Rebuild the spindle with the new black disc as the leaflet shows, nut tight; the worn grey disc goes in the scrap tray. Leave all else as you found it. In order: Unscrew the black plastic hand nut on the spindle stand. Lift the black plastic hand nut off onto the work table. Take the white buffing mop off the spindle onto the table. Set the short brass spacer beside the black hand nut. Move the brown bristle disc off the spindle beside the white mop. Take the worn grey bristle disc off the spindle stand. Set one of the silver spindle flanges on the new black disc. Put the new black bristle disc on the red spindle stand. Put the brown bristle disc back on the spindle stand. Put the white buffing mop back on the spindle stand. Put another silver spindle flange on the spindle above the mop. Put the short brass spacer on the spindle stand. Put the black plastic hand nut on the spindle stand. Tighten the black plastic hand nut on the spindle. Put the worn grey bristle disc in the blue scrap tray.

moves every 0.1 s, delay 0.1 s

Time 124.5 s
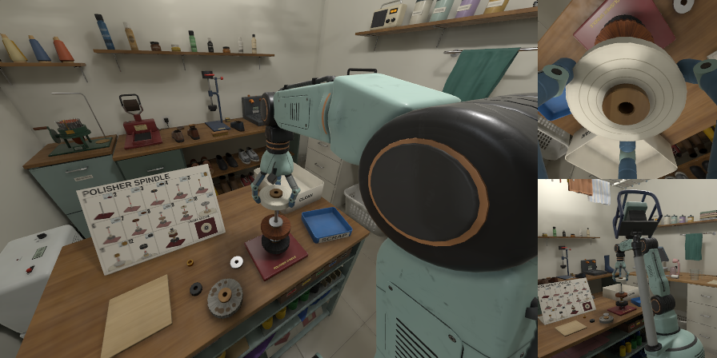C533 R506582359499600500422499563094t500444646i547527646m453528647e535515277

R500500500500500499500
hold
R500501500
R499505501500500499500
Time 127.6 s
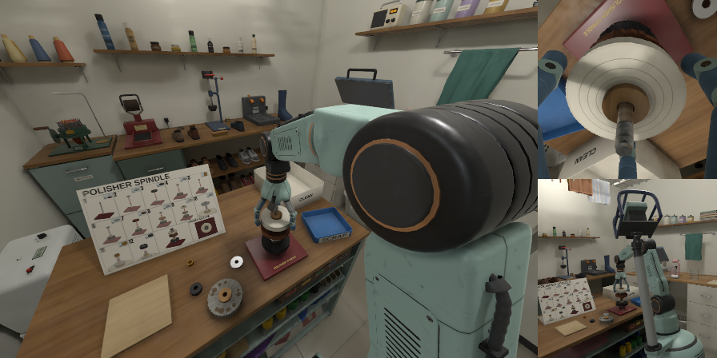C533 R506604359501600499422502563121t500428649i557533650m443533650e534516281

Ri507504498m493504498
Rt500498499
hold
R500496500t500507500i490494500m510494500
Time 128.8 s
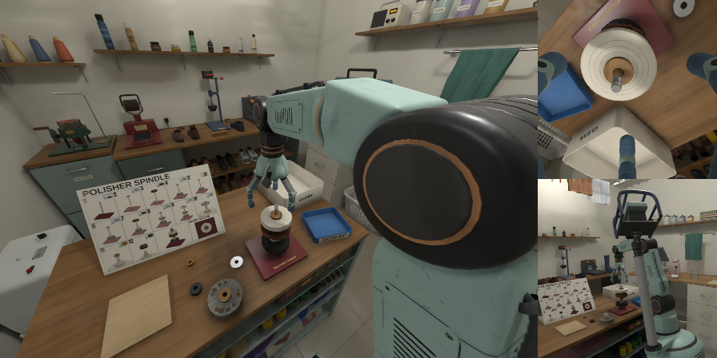C533 R501584357501600499422501563112t500435646i555532647m445532647e534515277

R451503483500497501500t500508500i490494500m510494500
R455513484500497501500t500506500i490494500m510494500
R464527487500497501500t500505500i490494497m510494497
R475539491500498501500t500506500i490494493m510494493
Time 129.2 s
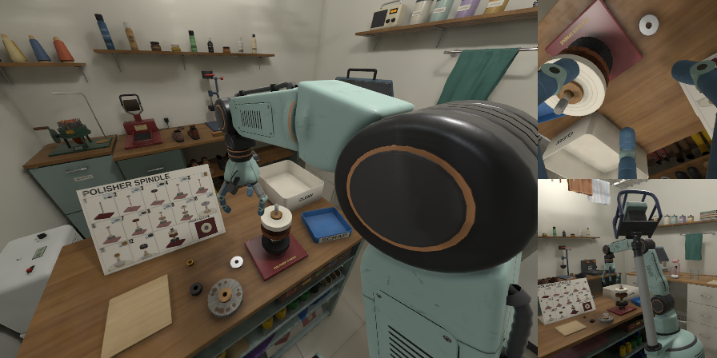C533 R481585350501600500419501559087t500446646i543525647m457525647e530516279

R487548495499498501500t500508500i496498497m504498497
R495551498500497501500t500512495i496498496m503498496
R497552499t500509496i494497498m505497498
R497552498500498501500t500514498i482490491m518490491
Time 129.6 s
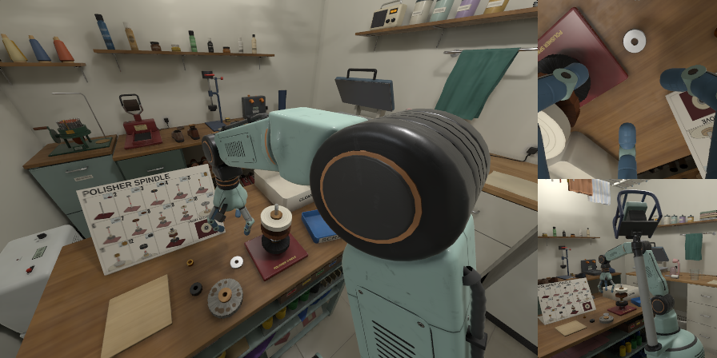C533 R474605347501600499417501556067t500455646i535520642m465520642e526518282

R498552498500497501500t500500499i500500499m500500499
R498550499t500504498i498499499m502499499
R498549499501498501500t500497497i509505503m491505503
R498541499
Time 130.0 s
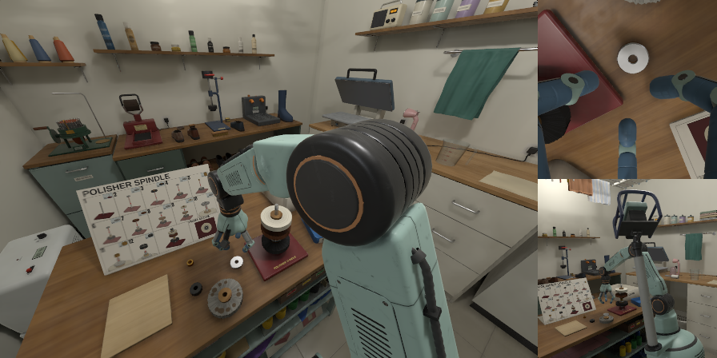C533 R473627347500600499416501554051t500463642i527516638m472516638e521522288

R499529499500499500500
R499515500500499500500t500499499
R500506500
hold
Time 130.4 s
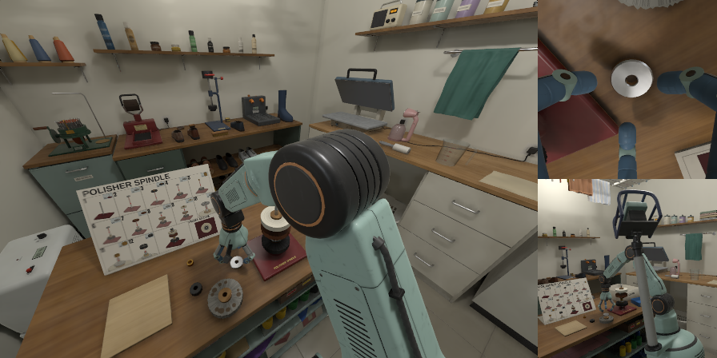C533 R472641346500600500414500552059t500462640i532519640m468519640e517526293

hold
hold
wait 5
R498506499
R497513499
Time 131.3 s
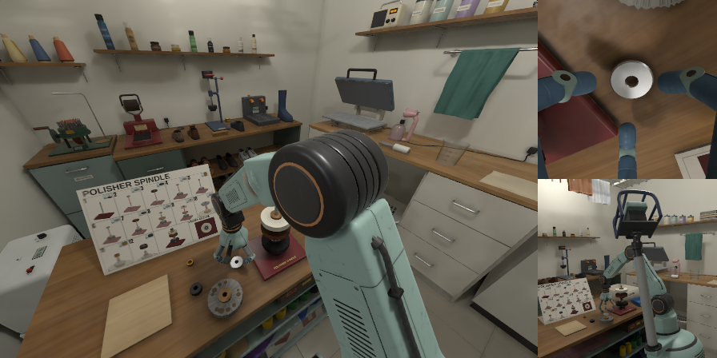C533 R472641346500600500414500552060t500462639i532519640m467519640e517526293

R497516500
R498516500
R499514499
R500512500t500502498i496498494m504498494
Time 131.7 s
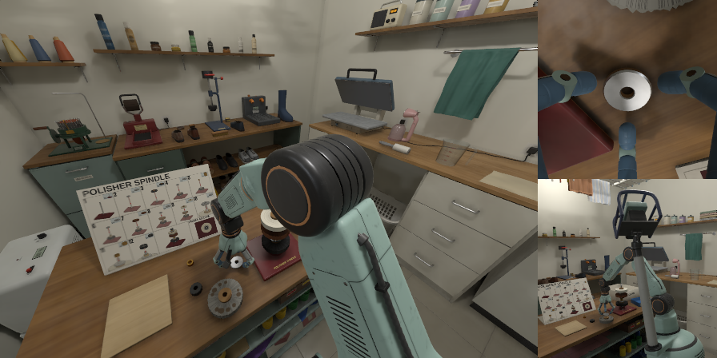C533 R471647346500600500414500552060t500462639i532519640m467519640e515529295

R500507500t500506494
Ri496498494m504498494
Ri496497497m504497497
Ri496497499m504497499
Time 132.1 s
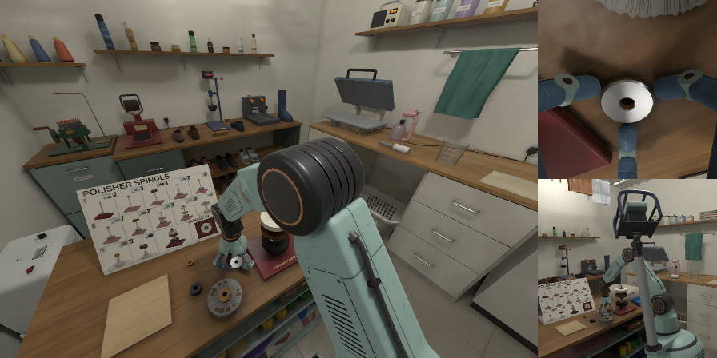C533 R471650346500600500414500552050t500467634i528517634m472517634e513530297

Rt500501499i496497500m504497500
Rt500502499i496498500m504498500
Rt500503499i499500500m501500500
Rt500499501
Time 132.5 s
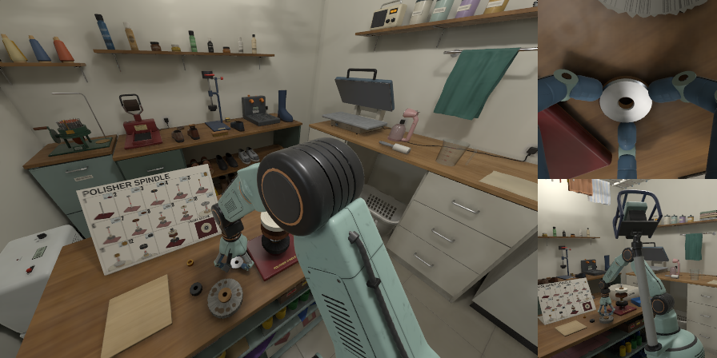C533 R471650346500600500414500552043t500468633i525514633m475514633e513530297

Rt500501500i495498498m505498498
Rt500502500i494496497m506497497
Rt500503499
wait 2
R500497500
R501493500
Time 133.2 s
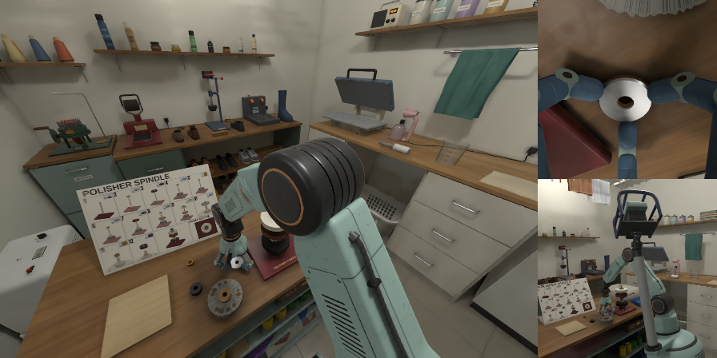C533 R471650346500600500414500552041t500469633i524514632m476514632e513530297

R500491500
R500491500t500504498i494497497m505496498
R500494500
Rt500505498i493496497m507496497
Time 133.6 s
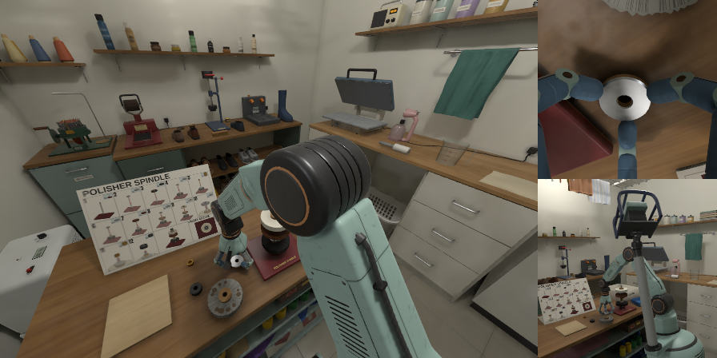C533 R471647346500600500414500552041t500469633i523513632m477513632e515529295

hold
Rt500507497i492495496m508495496
R500499500
R500491500
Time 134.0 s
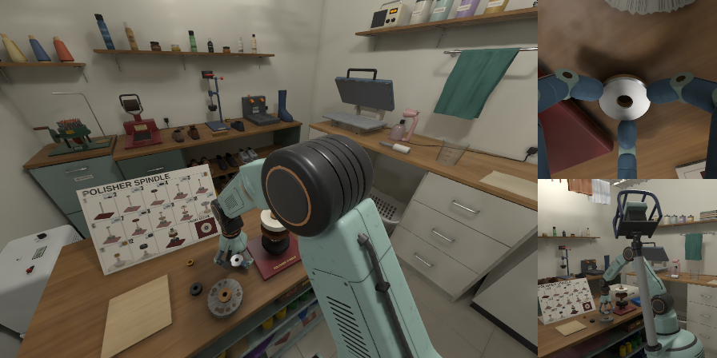C533 R471646346500600500414500552041t500469633i523513633m476513633e515528295

R500480500
R501470500
R501463501500501500500
R502457501500502500500
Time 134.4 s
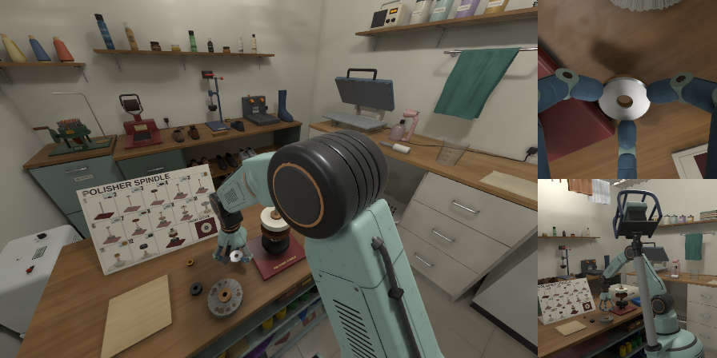C533 R471639346500600500414500552041t500469633i523513633m476513633e518525292

R503452501500502500500
R503450502500502500500
R503450502499502500500
R503450501499502499500
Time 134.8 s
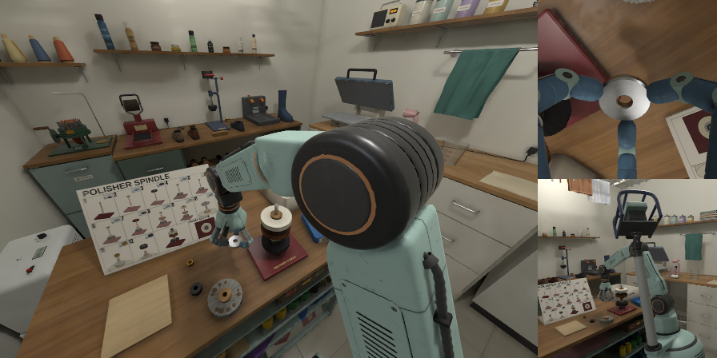C533 R472618347499600501416499554041t500469633i523513633m476513633e524520285

R504450502500502499500
R505451502500502500500
R509453504500503500500
R521461508500503500500
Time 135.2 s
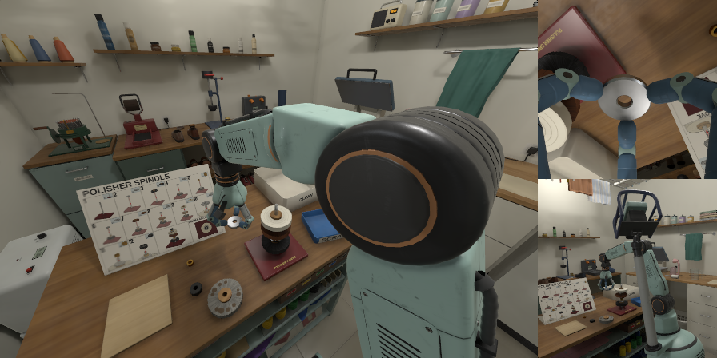C533 R474596347499600500418499557041t500469633i523513633m476513633e528517280

R534471512499503500500i492494495m508494495
R542485515
R545497516500502499500
R545505516
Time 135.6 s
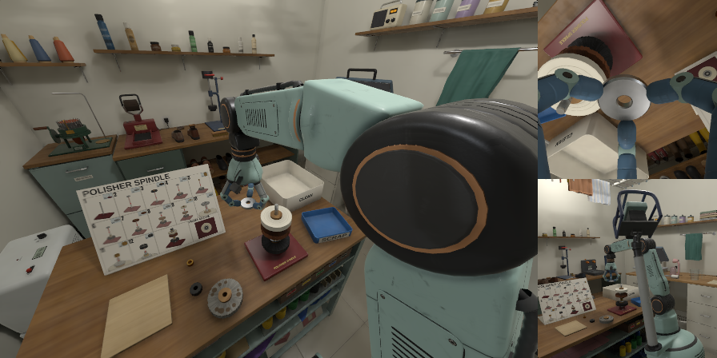C533 R487583352499600500420499560041t500469633i523513632m476513633e532516277

R540509514500502499500
R530510510
R518508506500501499500
R508504503
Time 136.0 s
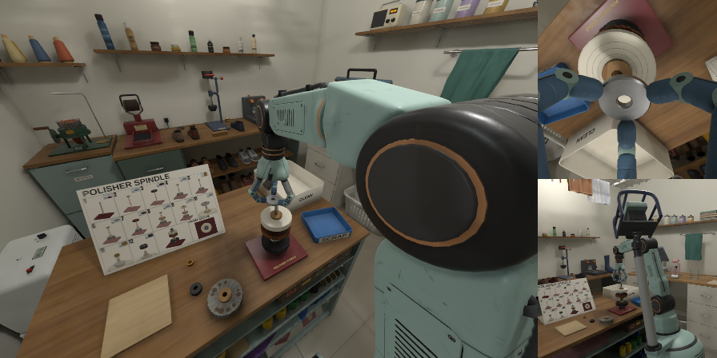C533 R504586358499600499422500562041t500469633i523513632m476513633e535515277

hold
hold
Rt500508496i493493496m508494496
R500501500501500500500
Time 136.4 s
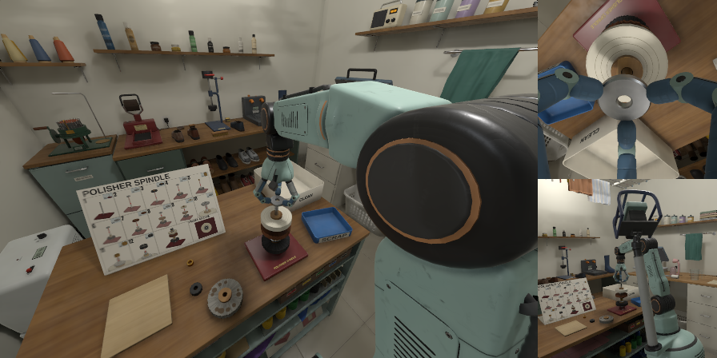C533 R506587359500600499422500562041t500469633i523513632m476513633e535515277

R499504501
R498508501
R499509501
R500507501
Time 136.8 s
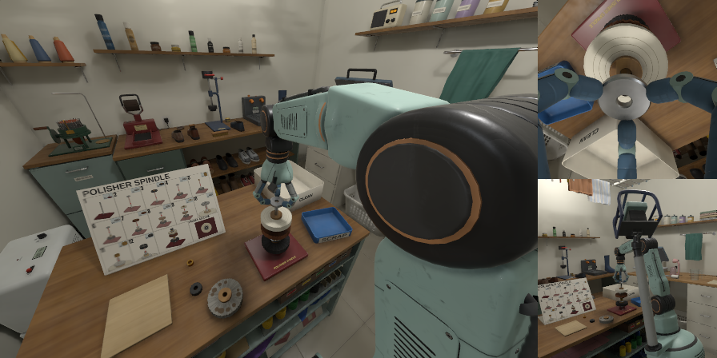C533 R506589359500600500422500562041t500468633i523513633m477513633e535515277

R500506500
R500506500
hold
R500501500
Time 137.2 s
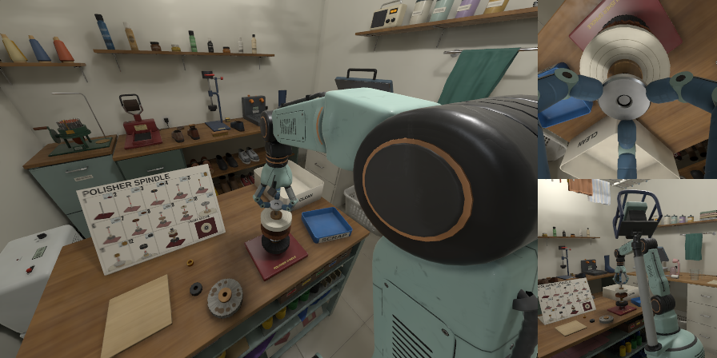C533 R506592359500600500422500562041t500468633i523513633m477513633e535515278

hold
hold
R500505500
R500511500
R500514500
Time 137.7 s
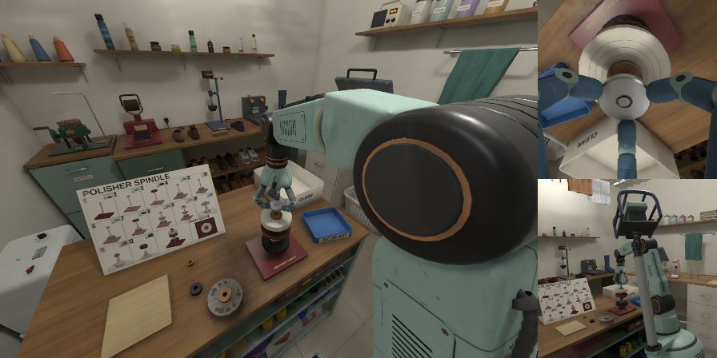C533 R506593359500600500422500562041t500468633i523513633m477513633e535515278

R500514500
R500513500
R500510500
R500505500t500508495i493494496m507493496
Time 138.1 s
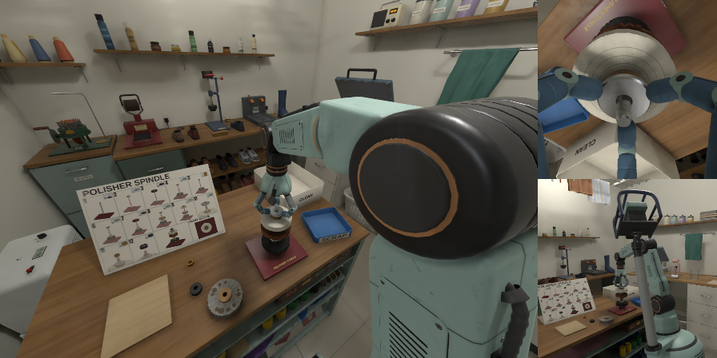C533 R506599359500600500422500562041t500468633i523513633m477513633e534516279

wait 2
Rt500504498i496497498m503497498
Rt500500501i500500501m501500500
Rt500498503i502501500m498501500
Rt500496506i504502500m496503500
Rt500493509i510506507m490506507
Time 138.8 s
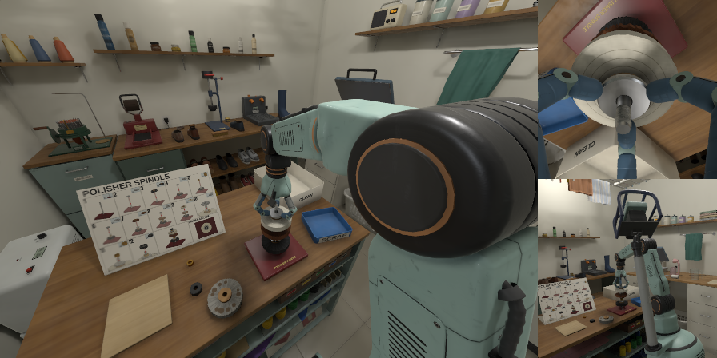C533 R506600359500600500422500562042t500468633i524513633m476513633e534516280

Rt500495506m492505506
Rt500497502i505504505m495503505
Rt500499499
R500499500t500501498
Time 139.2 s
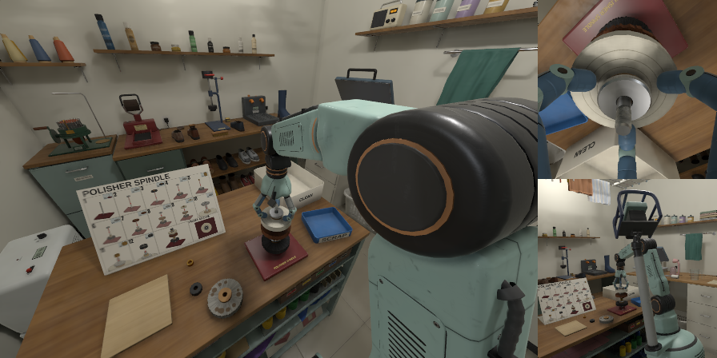C533 R506601359500600500422500562060t500461641i533518639m468518639e534516280

R500492500
R500482500
R500470500
R498464500t500503497i495497493m505497493
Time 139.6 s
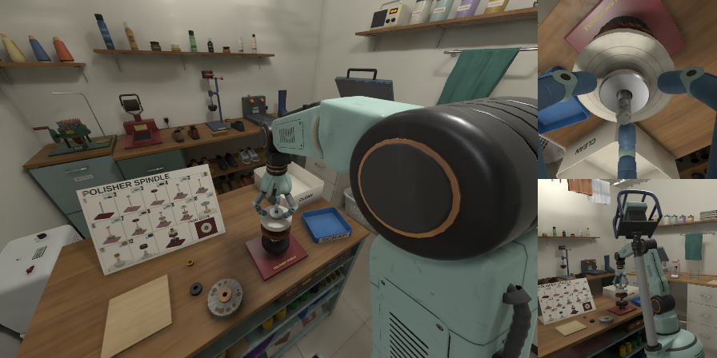C533 R506597359500600500422500562059t500462640i532519639m467518639e535516279

R484468497500499500500t500512493i490494493m511494493
R468478494500497500500i491494495m510495495
R456489493500496500500i497498498m503499498
R450497492499495500500t500503499i497498500m503499500
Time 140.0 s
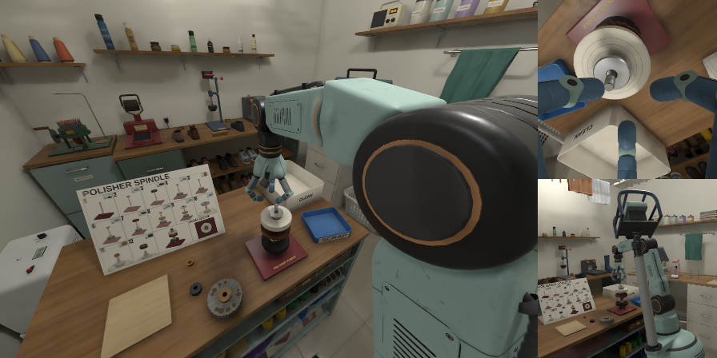C533 R499584358500600501421499561040t500472634i525514633m476514633e534515278

R448504491499494500500t500496503i495498498m504497498
R449510491500494501500t500502501i485492492m514491492
R454520492500495501500t500497500i499500500m500499500
R458529493500495501500t500505497i501501501m499501501
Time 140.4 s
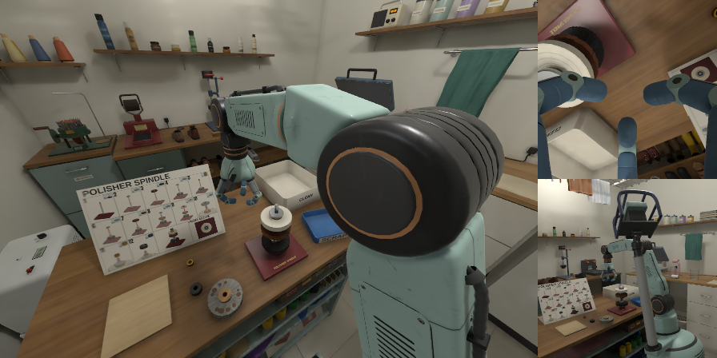C533 R477585354501600500416500554031t500472635i518511631m482510630e527518283

R463536494500495501500t500501499i507504504m493504504
R467540494500495501500t500502499
R468541494500495501500
R468542494500494501500
